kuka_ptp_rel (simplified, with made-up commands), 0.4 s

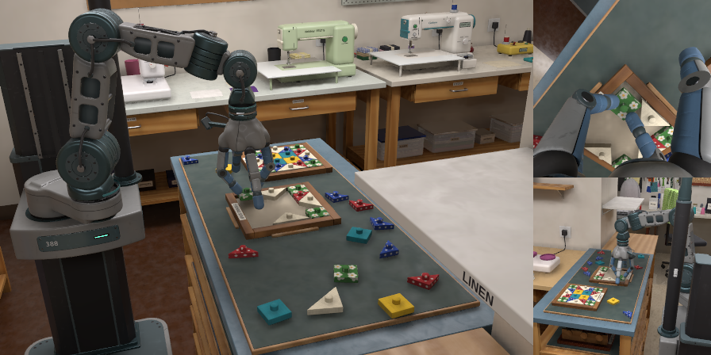R joints -36 -39 5 108 1 67 -15, 278 425 58, 0 0 -100, 0 100 0, 21, tips 0 -19 158, 108 0 150, 0 21 158, -108 0 150. Torso joints 499. Base. Camera 1373 183 547, -89 23 -39, 27 96 -4

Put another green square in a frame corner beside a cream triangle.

PTP_REL {A1 0.11, A2 -0.51, A3 0.10, A4 1.79, A5 -0.04, A6 -1.88, A7 0.44}
GRIP(5.9)
